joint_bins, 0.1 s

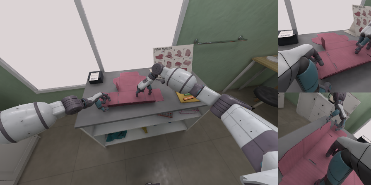R joints 75 38 -57 85 92 -74 -63, 710 -118 21, 0 0 -100, -13 99 0, 60, tips 25 2 153, 20 111 154, 8 54 92. L joints 80 65 -84 115 45 -27 73, 635 167 34, -5 -54 -84, -100 10 -1, 39, tips 22 -17 144, 22 -98 146, 8 -54 93. Torso joints 460. Base. Head -8 49. Camera 199 -10 636, 66 -9 -75, -14 -99 0

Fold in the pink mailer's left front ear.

128 128 128 128 128 128 128 96 128 128 128 128 128 128 128 128 128 128 125 130 125 128 126 131 83 128 128 128 128 128 128 128 128 128 128 128 128 128 128 128
